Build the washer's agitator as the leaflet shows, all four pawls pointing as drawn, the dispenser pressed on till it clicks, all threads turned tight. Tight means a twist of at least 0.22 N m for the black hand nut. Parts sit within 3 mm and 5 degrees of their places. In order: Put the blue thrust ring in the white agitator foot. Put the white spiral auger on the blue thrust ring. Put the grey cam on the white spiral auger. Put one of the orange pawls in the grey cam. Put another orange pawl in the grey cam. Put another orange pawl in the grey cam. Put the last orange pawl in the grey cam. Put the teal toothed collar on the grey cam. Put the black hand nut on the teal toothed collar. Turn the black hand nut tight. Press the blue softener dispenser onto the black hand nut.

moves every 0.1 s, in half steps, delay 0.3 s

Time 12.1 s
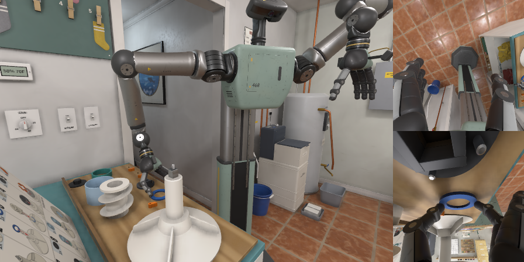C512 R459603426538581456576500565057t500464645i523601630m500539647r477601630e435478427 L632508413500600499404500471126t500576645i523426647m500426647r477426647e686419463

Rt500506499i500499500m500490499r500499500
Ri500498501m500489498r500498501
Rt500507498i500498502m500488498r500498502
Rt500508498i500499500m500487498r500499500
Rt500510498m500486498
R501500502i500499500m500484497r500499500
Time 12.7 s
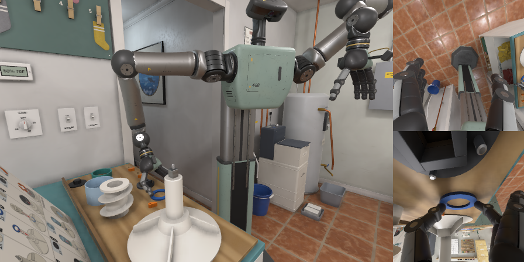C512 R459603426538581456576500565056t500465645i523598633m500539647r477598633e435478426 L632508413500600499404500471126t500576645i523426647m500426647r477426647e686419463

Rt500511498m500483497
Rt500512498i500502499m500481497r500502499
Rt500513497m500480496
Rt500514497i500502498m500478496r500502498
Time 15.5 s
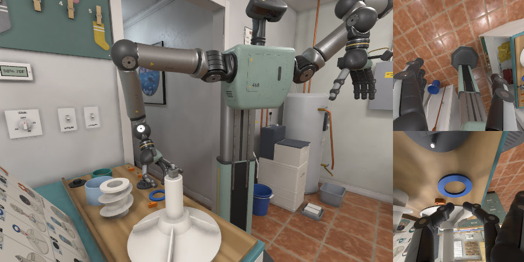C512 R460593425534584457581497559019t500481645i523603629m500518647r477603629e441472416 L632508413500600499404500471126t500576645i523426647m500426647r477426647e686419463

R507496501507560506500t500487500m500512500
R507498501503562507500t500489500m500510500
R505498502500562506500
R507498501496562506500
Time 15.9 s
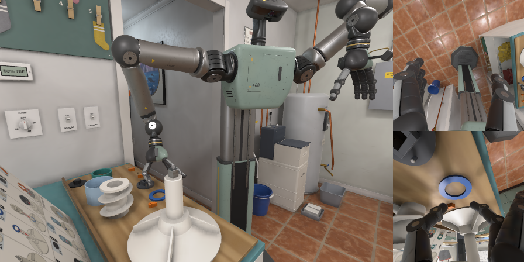C512 R461593424511589456598497519047t500467645i523603629m500532647r477603629e442470414 L632508412500600499404500471126t500576645i523426647m500426647r477426647e686419463

R507498501492560508500
R505498502489560509500
R505498502484558509500
R505500502485544506500
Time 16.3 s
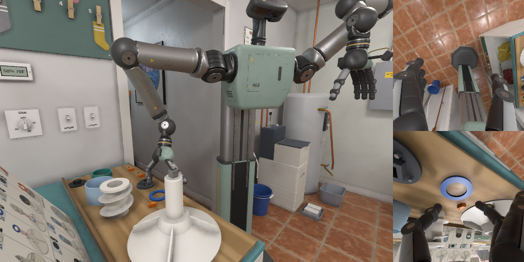C512 R461593424487590458596502473066t500457645i523603629m500541647r477603629e439472418 L632508413500600499404500471126t500576645i523426647m500426647r477426647e686419463

R504502505489530505500
R505502502491522504500
R505504502493520503500e495564602
R496506502493518505500e499556622
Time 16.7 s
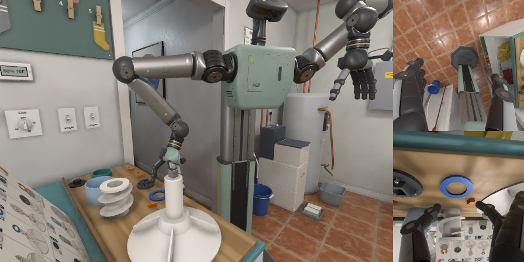C512 R462593425465585460578502437067t500457645i523603629m500542647r477603629e432484436 L632508413500600499404500471126t500576645i523426647m500426647r477426647e686419463

R490514506496512506500
R498520505497506503500
R503514501
hold
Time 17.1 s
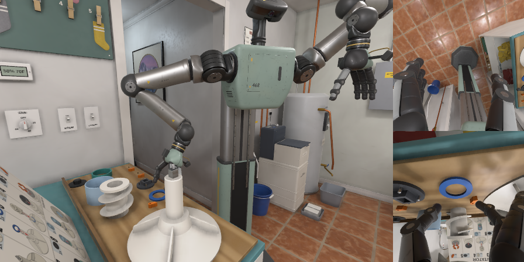C512 R463594424457582462567500426067t500456645i523603629m500542647r477603629e431497458 L632508412500600499404500471126t500576645i523426647m500426647r477426647e686419463

hold
hold
hold
R502512504
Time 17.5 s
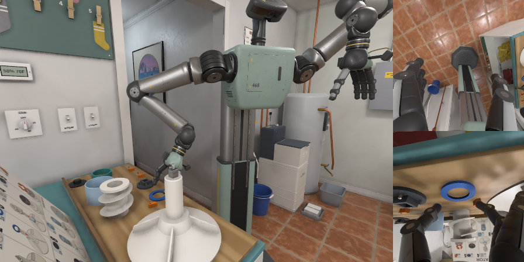C512 R462597425455581462565500424067t500456645i523603629m500542647r477603629e432502464 L632508413500600499404500471126t500576645i523426647m500426647r477426647e686419463

R502524504
R502528504
R502524504e503510497
R503514501e501506493
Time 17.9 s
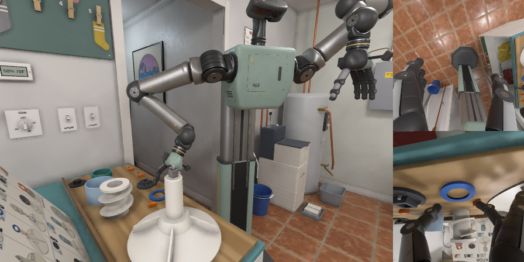C512 R462598425455581462565500424067t500456645i523603629m500542647r477603629e432503464 L632508413500600499404500471126t500576645i523426647m500426647r477426647e686419463

Re500500494
R502500504500500500500
Rt500501500m500498500
Rt500505500m500495500
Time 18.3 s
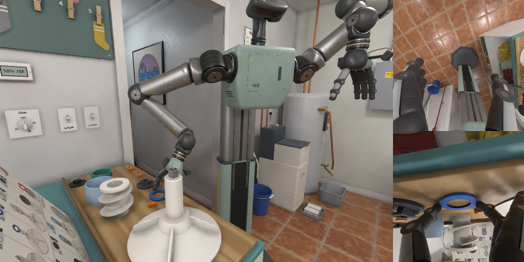C512 R462603425455581462565500424067t500456645i523603629m500542647r477603629e433505465 L632508413500600499404500471126t500576645i523426647m500426647r477426647e686419463

hold
Rt500500499m500495500
Rt500499500
hold
Rm500495500
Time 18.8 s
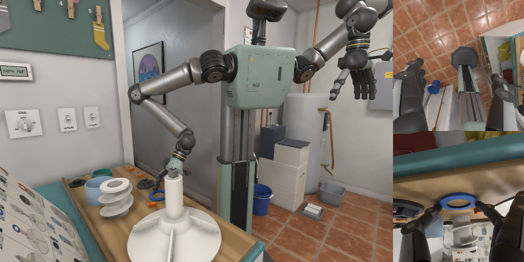C512 R463603425455581462565500424065t500457645i523603629m500540647r477603629e433505465 L632508413500600499404500471126t500576645i523426647m500426647r477426647e686419463

hold
Rm500495500
Rm500499500
Rt500506499i500499501m500491499r500499501
Ri500497502r500497502
Ri500496503m500490499r500496503
Rt500506500i500497503m500490499r500497503
Rt500506500i500495504m500489499r500495504
Rt500507500i500494505m500487499r500494505
Rm500486498
Rt500507499i500496503m500485498r500496503
Rt500507499i500498501m500484497r500498501
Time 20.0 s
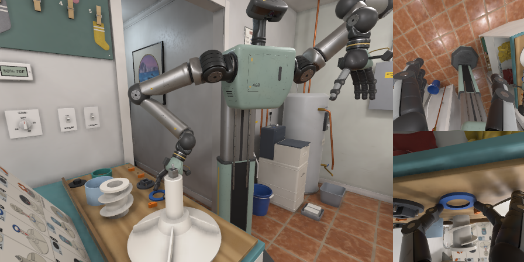C512 R463603424455581462565500424059t500461645i523597634m500538646r477597634e433505465 L632508413500600499404500471126t500576645i523426647m500426647r477426647e686419463

Rt500507499i500498501m500483497
Ri500497502m500481497r500498501
Rt500508499i500495503m500480496r500495503
R498500505t500509498i500494504m500479495r500494503
R498498505t500510498i500494504m500478495r500495503e496496486
R499496503t500511498i500494504m500478495r500496502e498498479
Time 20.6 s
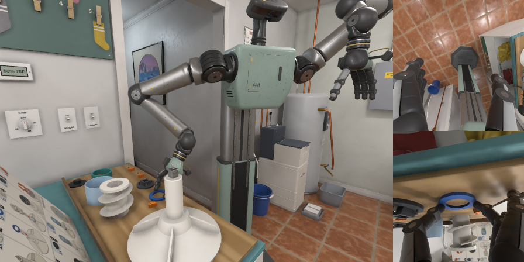C512 R463603424455581462565500424055t500464644i523593637m500537647r477592638e433505465 L632508413500600499404500471126t500576645i523426647m500426647r477426647e686419463

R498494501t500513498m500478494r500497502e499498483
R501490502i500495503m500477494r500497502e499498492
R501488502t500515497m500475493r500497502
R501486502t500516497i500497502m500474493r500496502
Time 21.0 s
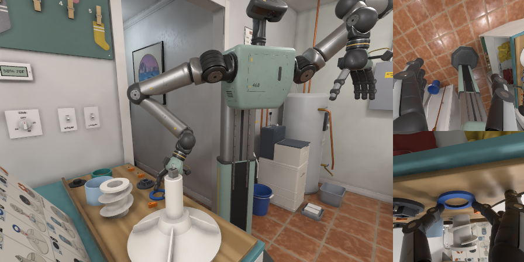C512 R463602425455581462565500424053t500463644i523589639m500534646r477585641e433505462 L632508413500600499404500471126t500576645i523426647m500426647r477426647e686419463

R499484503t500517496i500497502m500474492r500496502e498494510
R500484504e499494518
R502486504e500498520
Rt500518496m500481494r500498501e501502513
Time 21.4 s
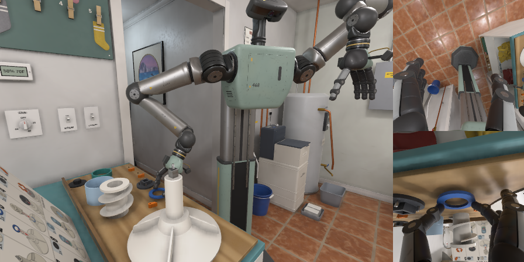C512 R463600424455581462565500424053t500463645i523585642m500533646r477582643e433504461 L632508413500600499404500471126t500576645i523426647m500426647r477426647e686419463

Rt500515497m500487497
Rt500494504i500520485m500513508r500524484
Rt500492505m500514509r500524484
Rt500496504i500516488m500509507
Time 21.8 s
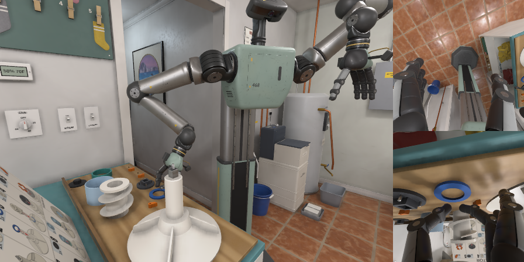C512 R463598425455581462565500424009t500480641i523582644m500507638r477579645e433503464 L632508413500600499404500471126t500576645i523426647m500426647r477426647e686419463

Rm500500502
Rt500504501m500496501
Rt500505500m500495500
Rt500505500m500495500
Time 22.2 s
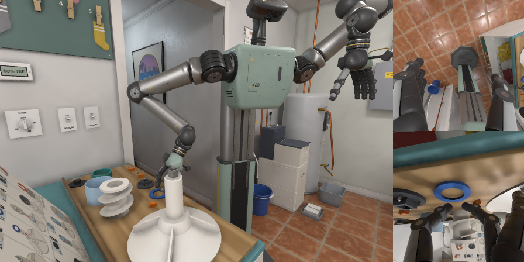C512 R463598425455581462565500424018t500479644i523600631m500514646r477600631e433503464 L632508412500600499404500471126t500576645i523426647m500426647r477426647e686419463

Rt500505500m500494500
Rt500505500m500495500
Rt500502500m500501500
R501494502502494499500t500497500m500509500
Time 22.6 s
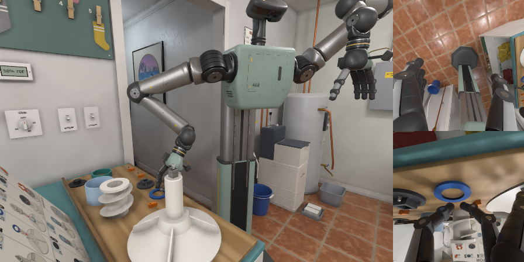C512 R463598425455581462565500424008t500483645i523603629m500510647r477602629e433503464 L632508413500600499404500471126t500576645i523426647m500426647r477426647e686419463

R501490502505484496500t500493500m500512500e489442416
R499490503508474494500t500490500m500513500e490412368
R496492502512464493500t500489500m500512500
R496494506514456492500t500488500m500512500
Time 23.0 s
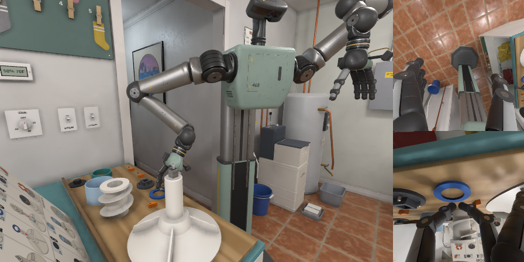C512 R463597425456581462566500425005t500486645i523603629m500509647r477602629e432502462 L632508413500600499404500471126t500576645i523426647m500426647r477426647e686419463

R496494510514446492500t500488500m500512500e528424395 Le500500500
R494492511512440493500t500487500m500512500
R491488510508438492500t500487500m500512500
R490490513503436492500t500487500m500512500
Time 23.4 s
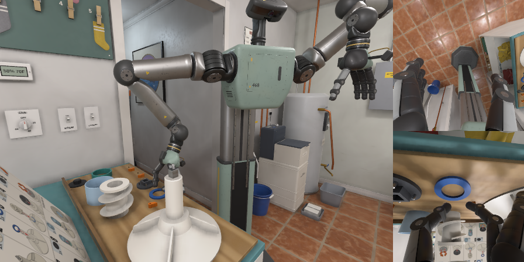C512 R462596425470586458583502444031t500475645i523603629m500524647r477602629e433483434 L632508412500600499404500471126t500576645i523426647m500426647r477426647e686419463

R490492508499436492500t500488500m500512500
R492494508495434493500t500488500m500512500
R492494508491436495500t500488500m500511500
R494494507487438495500
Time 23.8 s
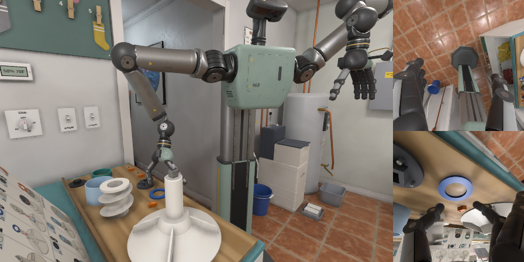C512 R460595427495589455599499487060t500461645i523603629m500538647r477602629e438473421 L632508413500600499404500471126t500576645i523426647m500426647r477426647e686419463

R494496507482442494500
R496502506482450494500
R496514506488470496500
R496524506495486498500
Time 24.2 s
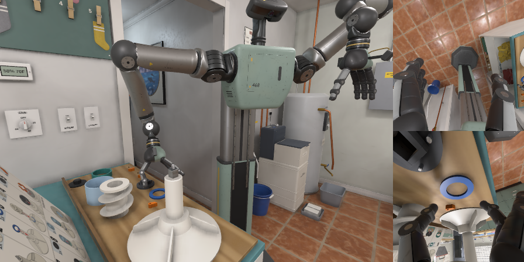C512 R459594427521586454594496535086t500448645i523603629m500551647r477602629e439473419 L632508412500600499404500471126t500576645i523426647m500426647r477426647e686419463

R498516505
hold
R503498501
hold
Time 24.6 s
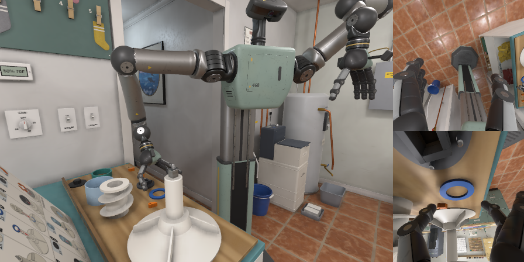C512 R458597428536581453581497558089t500446645i523603629m500553647r477602629e436476425 L632508413500600499404500471126t500576645i523426647m500426647r477426647e686419463

hold
hold
R501512502
R500526500
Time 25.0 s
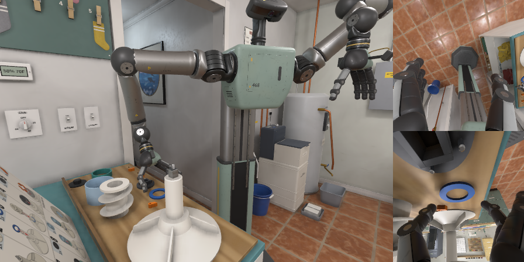C512 R458597428536581454581497558089t500446645i523603629m500553647r477602629e436476425 L632508412500600499404500471126t500576645i523426647m500426647r477426647e686419463

R500530500
R501526502
R502516504
hold
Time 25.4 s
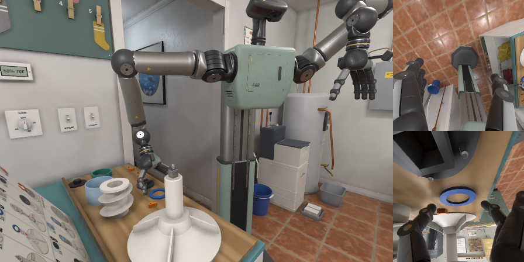C512 R458601428536581453581497558089t500446645i523603629m500553647r477602629e435478427 L632508413500600499404500471126t500576645i523426647m500426647r477426647e686419463

Rt500505500m500498500
Rt500507500m500496500
hold
Rt500505500m500496500
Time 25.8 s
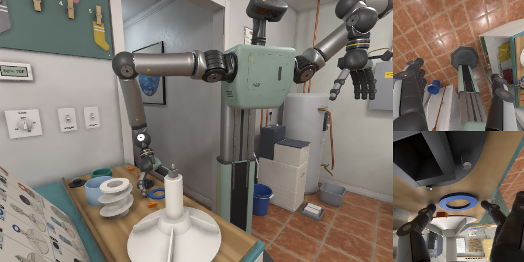C512 R458603428535581453581499558090t500445645i523603629m500553647r477602629e434479430 L632508413500600499404499471126t500576645i523426647m500426647r477426647e686419463

Rm500496499
Rm500496499
Rt500505500m500495500
Rt500506500m500495500
Rt500507500m500494500
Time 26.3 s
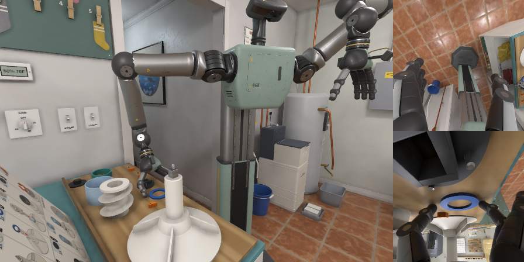C512 R458604428535581453581499558082t500447645i523603629m500547646r477602629e434479430 L632508413500600499404500471126t500576645i523426647m500426647r477426647e686419463

Rm500501500
Rt500507500m500502500
Rt500508500
Rt500508501
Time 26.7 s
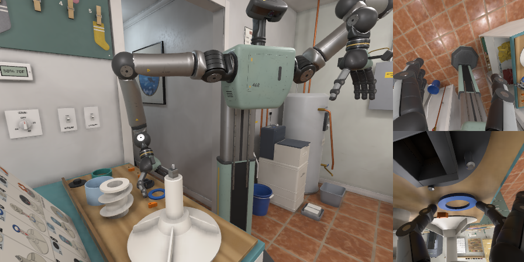C512 R458604428535581453581499558076t500447644i523603629m500542646r477602629e434479430 L632508413500600499404500471126t500576645i523426647m500426647r477426647e686419463

hold
Rt500508501
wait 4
Rt500503500m500499500
Rt500508500i500498501m500493500r500499501
Rt500512500i500495505m500486499r500495504
Rt500517500i500494505m500482498r500494505
Rt500516500i500494505m500488499r500494505
Rt500513500i500494505m500496500r500494505
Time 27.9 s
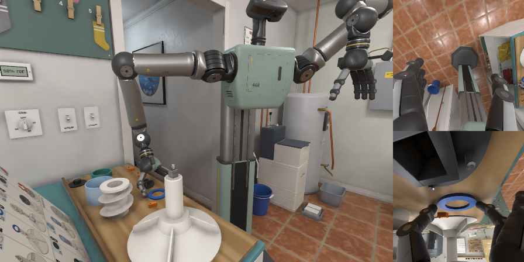C512 R458604428535581453581499558075t500448644i523601630m500540646r477602630e434479430 L632508413500600499404500471126t500576645i523426647m500426647r477426647e686419463

Ri500494505m500496500r500493505
Ri500497502
Ri500502499
hold
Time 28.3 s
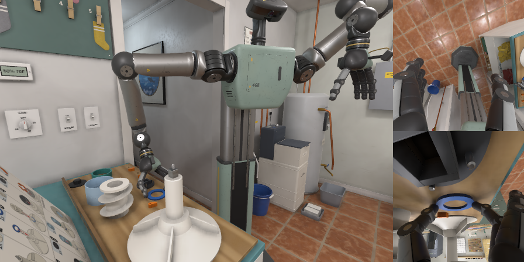C512 R457603428535581453581499558066t500450645i523595636m500534646r477595636e434479430 L632508413500600499404500471126t500576645i523426647m500426647r477426647e686419463

hold
hold
hold
Rt500510500i500504497m500498500r500501499
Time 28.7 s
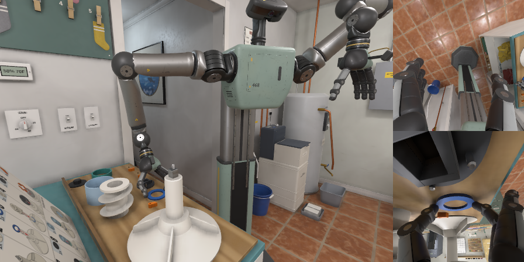C512 R457603428535581453581499558066t500451645i523593638m500534646r477590638e434479430 L632508413500600499404500471126t500576645i523426647m500426647r477426647e686419463

Rt500504501m500506501r500506496
Rt500497501i500504497m500515501r500510493
Rt500495500i500504496m500517500r500510492
Rt500495500i500504496m500513499
Rt500495500
Ri500506495r500502498
